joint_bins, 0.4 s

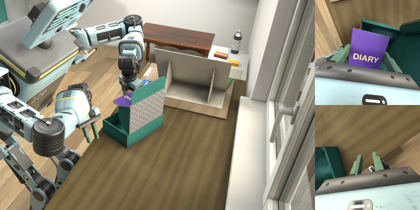R joints 118 22 -96 132 68 -99 130, 381 -74 109, 32 -11 -94, -35 -94 0, 30. L joints 137 48 -107 126 89 -90 145, 427 232 148, 7 19 -98, 93 -37 -1, 95. Torso joints 354. Base. Camera 951 -975 1002, -26 79 -56, 93 35 7

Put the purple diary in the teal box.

128 128 128 128 128 128 128 69 109 104 125 95 116 138 126 208 128 128 128 128
